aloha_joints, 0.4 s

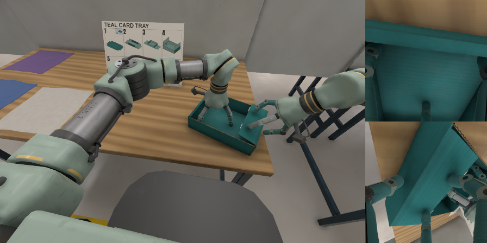R joints 121 54 -130 114 -78 45 143, 488 -194 878, 21 50 -84, 30 78 54, 80, tips 0 -48 146, 42 23 146, -42 24 146. L joints 89 4 -91 71 -124 107 49, 544 -34 815, 0 0 -100, 96 28 0, 142, tips 0 82 146, 71 -41 147, -71 -41 147. Torso joints 241. Base. Head 10 48. Camera 100 12 1274, 65 12 -75, 18 -98 0
[1.558, 0.071, -1.596, 1.246, -2.167, 1.865, 0.861, 1.00, 0.000, 0.082, 0.146, 0.071, -0.041, 0.147, -0.071, -0.041, 0.147, 2.105, 0.942, -2.274, 1.989, -1.354, 0.789, 2.499, 0.56, 0.000, -0.048, 0.146, 0.042, 0.023, 0.146, -0.042, 0.024, 0.146, 0.241, 0.000, 0.000, 0.000, 0.182, 0.844]

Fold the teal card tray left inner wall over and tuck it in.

[1.540, 0.076, -1.598, 1.253, -2.176, 1.852, 0.880, 0.94, 0.000, 0.080, 0.147, 0.064, -0.039, 0.149, -0.067, -0.039, 0.148, 2.087, 0.888, -2.240, 1.971, -1.435, 0.886, 2.565, 0.56, 0.000, -0.048, 0.146, 0.041, 0.024, 0.147, -0.042, 0.024, 0.146, 0.240, 0.000, 0.000, 0.000, 0.182, 0.844]
